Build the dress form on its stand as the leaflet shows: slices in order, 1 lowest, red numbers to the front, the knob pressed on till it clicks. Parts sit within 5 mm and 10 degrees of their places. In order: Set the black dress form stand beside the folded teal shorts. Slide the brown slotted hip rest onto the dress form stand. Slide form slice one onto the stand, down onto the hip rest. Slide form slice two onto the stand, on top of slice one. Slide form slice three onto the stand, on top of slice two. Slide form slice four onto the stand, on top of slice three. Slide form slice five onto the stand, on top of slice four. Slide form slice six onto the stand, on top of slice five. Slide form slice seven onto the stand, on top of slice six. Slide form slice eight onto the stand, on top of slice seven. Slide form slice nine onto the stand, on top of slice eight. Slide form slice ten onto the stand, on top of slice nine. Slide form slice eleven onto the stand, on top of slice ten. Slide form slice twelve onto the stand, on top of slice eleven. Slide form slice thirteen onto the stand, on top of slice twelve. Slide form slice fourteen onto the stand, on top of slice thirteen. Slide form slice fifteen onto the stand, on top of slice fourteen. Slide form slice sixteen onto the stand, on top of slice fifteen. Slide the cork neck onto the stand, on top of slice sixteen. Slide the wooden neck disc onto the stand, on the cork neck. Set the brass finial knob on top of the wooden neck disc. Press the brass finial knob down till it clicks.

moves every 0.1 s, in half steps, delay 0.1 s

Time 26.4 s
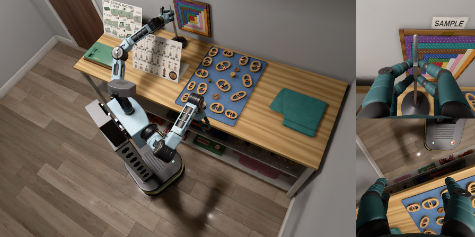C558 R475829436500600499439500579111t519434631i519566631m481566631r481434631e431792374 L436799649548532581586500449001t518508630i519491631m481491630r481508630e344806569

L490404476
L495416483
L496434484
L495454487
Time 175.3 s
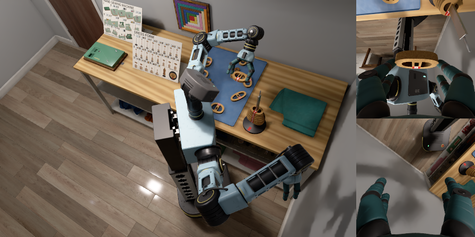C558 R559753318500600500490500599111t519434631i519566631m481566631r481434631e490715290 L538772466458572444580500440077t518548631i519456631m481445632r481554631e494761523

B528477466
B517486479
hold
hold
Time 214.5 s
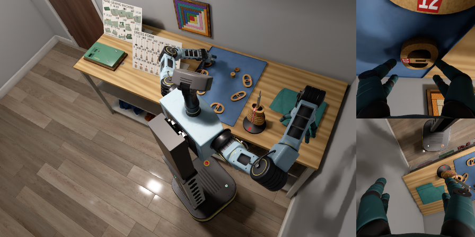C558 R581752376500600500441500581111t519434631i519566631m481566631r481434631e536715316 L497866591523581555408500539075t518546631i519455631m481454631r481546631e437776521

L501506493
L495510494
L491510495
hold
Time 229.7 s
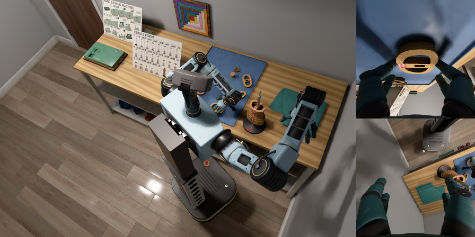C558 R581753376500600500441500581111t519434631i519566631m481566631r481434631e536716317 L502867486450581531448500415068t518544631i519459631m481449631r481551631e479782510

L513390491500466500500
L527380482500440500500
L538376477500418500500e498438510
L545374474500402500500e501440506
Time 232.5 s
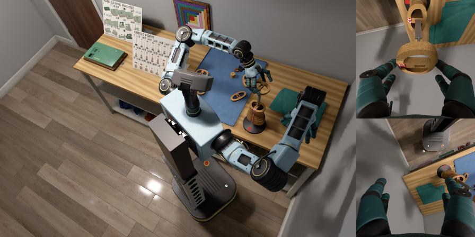C558 R581753376500600500441500581111t519434631i519566631m481566631r481434631e536715316 L559772448543581460568500573068t518544631i519459631m481449631r481551631e469732509

hold
L499514498500498500500
L498530496
L498546496
L499556498
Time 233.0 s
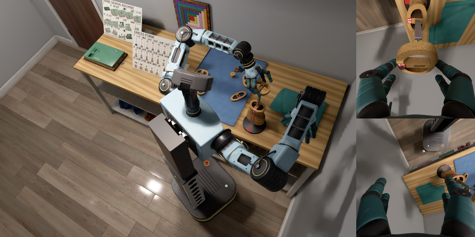C558 R581753376500600500441500581111t519434631i519566631m481566631r481434631e536715316 L559774448543581460568500574068t518544631i519459631m481449631r481551631e470733509

L497562499
L497564499
L496560500
L496550502
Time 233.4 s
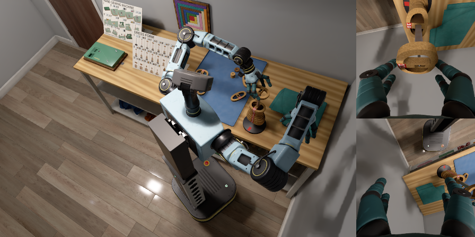C558 R581753376500600500441500581111t519434631i519566631m481566631r481434631e536715316 L559784447543581460567500574068t518544631i519459631m481449631r481551631e471735510

L496542500
L497536499
L497534499e506504499
L498538501
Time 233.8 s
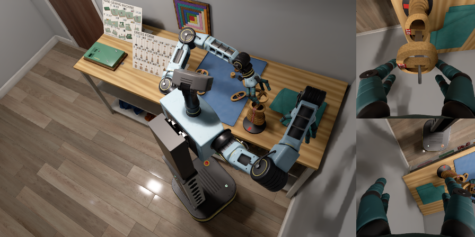C558 R581753376500600500441500581111t519434631i519566631m481566631r481434631e536715316 L559791447543581460567500574068t518544631i519459631m481449631r481551631e472738511

L496554502
L498572501
L498584501
L498584501
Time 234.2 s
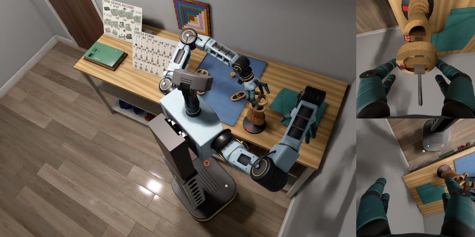C558 R581753376500600500441500581111t519434631i519566631m481566631r481434631e536715316 L559799447543581460567500574068t518544631i519459631m481449631r481551631e473740511

L496572502t501499500i500503500
L496554500i500506500
L497532499t501497501i500509500
Lt501496501i500512500
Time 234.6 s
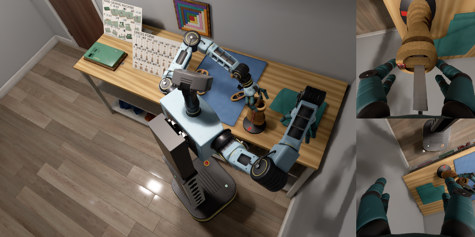C558 R581753376500600500441500581111t519434631i519566631m481566631r481434631e536715316 L559811447543581460568500574070t519544631i519458631m481449631r481551631e476744511

Lt500494501i500515499
Lt499492500i500517498
hold
L498500501
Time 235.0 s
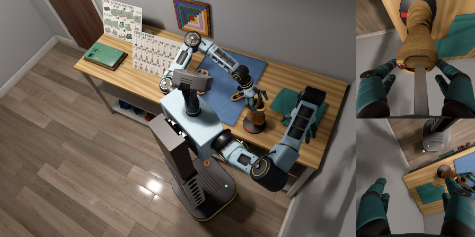C558 R581753376500600500441500581111t519434631i519566631m481566631r481434631e536715316 L559813447543581460567500574069t519545632i519459631m481449631r481551631e476745511

Lt500499500i500501500
L496498502t501500500i500500501
Lt501502500i500498500m500498500r500502500
L496496502t500503500i500499500m500499500r500501500
L487492511m500502500r500499500
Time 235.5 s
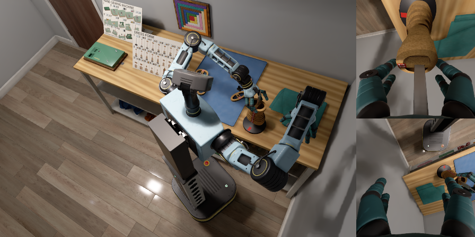C558 R581753376500600500441500581111t519434631i519566631m481566631r481434631e536715316 L559814447543581460567500574072t519546631i519457631m481448631r481552631e476745511

L470486526r500498500
L447478546m500502500
L424470568502504499500
L409472587500512500500t500501500i500493500
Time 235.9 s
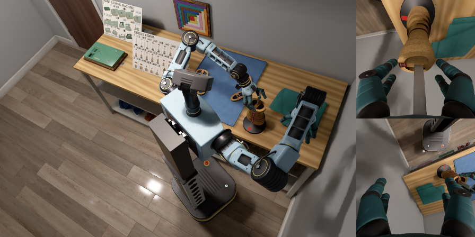C558 R581753376500600500441500581111t519434631i519566631m481566631r481434631e536715316 L556812451543581461567500574075t519548631i519456631m481450631r481551631e471744513

L403482601500528500500t500502500
L408502612501548502500
L415522617501568502500
L420538619501584502500i500499500e457552512
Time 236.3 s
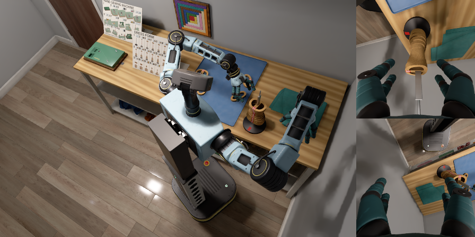C558 R581752376500600500441500581111t519434631i519566631m481566631r481434631e536715316 L542809466539581456576499565082t519549631i519451631m481450631r481550631e452750521

L425546619498594501500e487542506
L427550618498598501500
L428552617498600501500
L428554617498600501500
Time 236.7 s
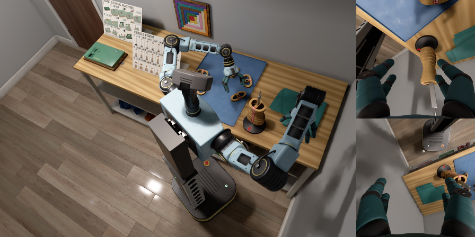C558 R581753376500600500441500581111t519434631i519566631m481566631r481434631e536715316 L529815485514582444597499524084t519550631i519450631m481450631r481550631e446757522

L428554617499600503500
L427554616501600502500
L427552616501600502500
L429552615501602502500e555514489
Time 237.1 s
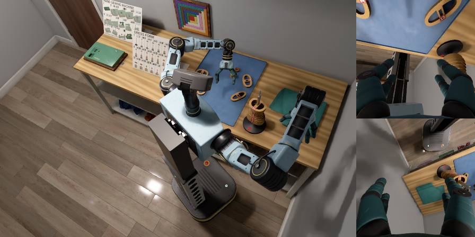C558 R581752376500600500441500581111t519434631i519566631m481566631r481434631e536715316 L517824504483581444595499470084t519550631i519450631m481450631r481550631e453762522

L427554616501602502500e549516487
L427552616501602502500e539510490
L427554616502600504500
L427552614504600503500
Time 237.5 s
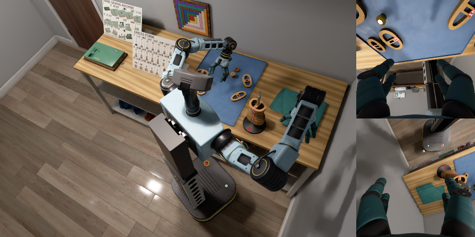C558 R581753376500600500441500581111t519434631i519566631m481566631r481434631e536715316 L505833523457581461566499424084t519550631i519450631m481450631r481550631e460764520

L427552614503602501500
L427552614503602501500
L425552615501602502500
L427556611501598502500
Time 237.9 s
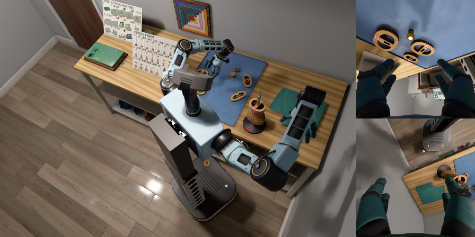C558 R581753376500600500441500581111t519434631i519566631m481566631r481434631e536715316 L494842542443581490517500401084t519550631i519450631m481450631r481550631e460766520

L432560602501592502500
L444558585503576501500
L457552561502556499500e462522505
L472540538502536499500
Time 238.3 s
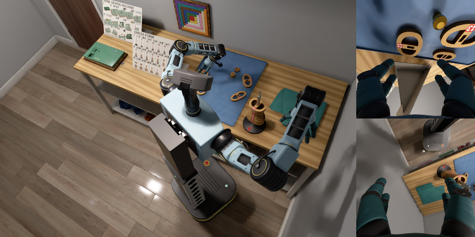C558 R581752376500600500441500581111t519434631i519566631m481566631r481434631e536715316 L483851559444581519468500405084t519550631i519450631m481450631r481550631e453767522

L485524519
hold
hold
hold
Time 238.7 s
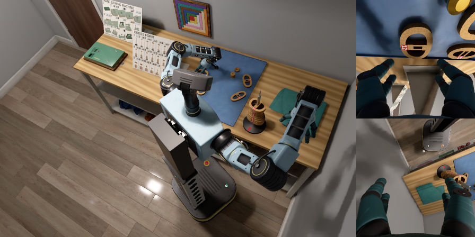C558 R581752376500600500441500581111t519434631i519566631m481566631r481434631e536715316 L479856564448581527454500411084t519550631i519450631m481450631r481550631e450770522

hold
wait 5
L501516497
L502532495
L502544495
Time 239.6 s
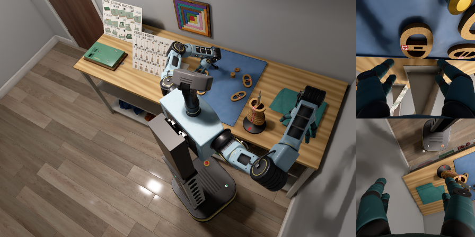C558 R581752376500600500441500581111t519434631i519566631m481566631r481434631e536715316 L480857564448581528453500412084t519550631i519450631m481450631r481550631e450770522

L501548497
L499546498
L499540498
L499526498
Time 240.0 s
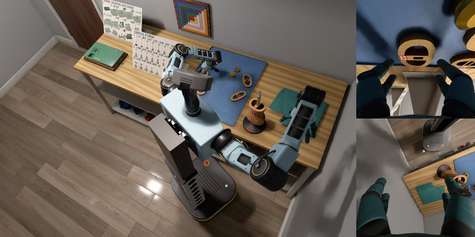C558 R581752376500600500441500581111t519434631i519566631m481566631r481434631e536715316 L480864564448581527454500411084t519550631i519450631m481450631r481550631e453774521

hold
L499504498
hold
hold
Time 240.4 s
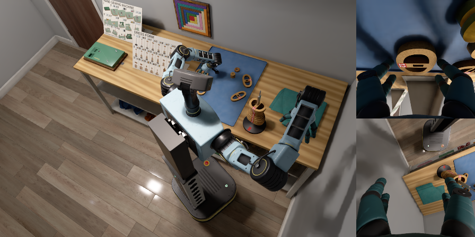C558 R581752376500600500441500581111t519434631i519566631m481566631r481434631e536715316 L480868564448581528453500411084t519550631i519450631m481450631r481550631e455776520

hold
Lt500492500i500513500
hold
hold
Lt500497500i500506500
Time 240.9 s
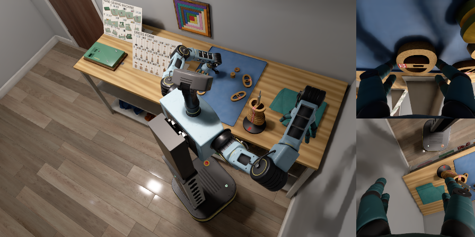C558 R581752376500600500441500581111t519434631i519566631m481566631r481434631e536715316 L480868564448581528453500412069t519544631i519459631m481450631r481550631e455776520

Lt500495499i500509499
Lt500492499i500513498
Lt500491499i500514498
Lt499489499i500516498
Lt499487499i500519498
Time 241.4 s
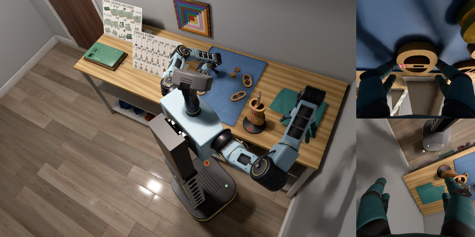C558 R581752376500600500441500581111t519434631i519566631m481566631r481434631e536715316 L480868564448581528453500412067t519543631i519460631m481450631r481550631e454776520

Lt499486500i500520498
hold
hold
L497476499
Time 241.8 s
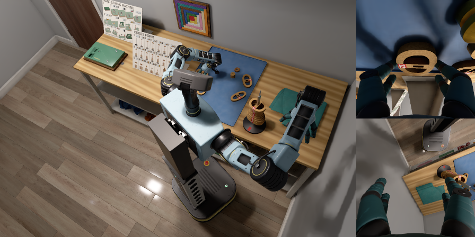C558 R581752376500600500441500581111t519434631i519566631m481566631r481434631e536715316 L480868564448581528453500412066t518542631i519459631m481450631r481550631e454776520

L501450497
L507420488500490500500
L517402472498480501500
L534398450499460503500
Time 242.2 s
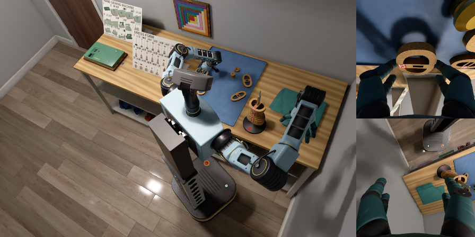C558 R581752376500600500441500581111t519434631i519566631m481566631r481434631e536715316 L480862563448581527454501411066t517542631i519459631m481450631r481550631e452773521

L548402430499444503500
L559408416501432502500
L564410408500428500500
L565410406498426501500
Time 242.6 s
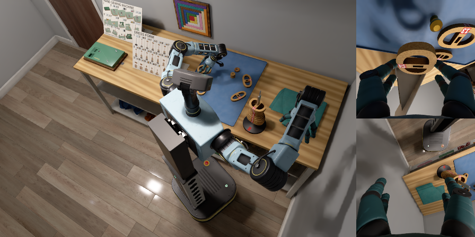C558 R581752376500600500441500581111t519434631i519566631m481566631r481434631e536715316 L487846554443581513478501402066t517542631i519459631m481450631r481550631e454768522

L564410404498426501500
Re503500501 L563410405498424501500e539470490
L563410405499424503500e532462489
L563410405499424503500e529462490
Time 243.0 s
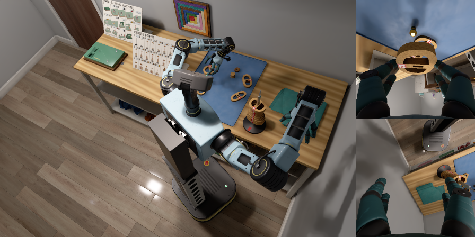C558 R581753376500600500441500581111t519434631i519566631m481566631r481434631e536715316 L497832539443581490518501402066t517542631i519459631m481450631r481550631e459764521

L563410405498424501500e517470494
L563410405498424501500e509474496
L562410403498424501500e501474497
L562410403498424501500e495474498
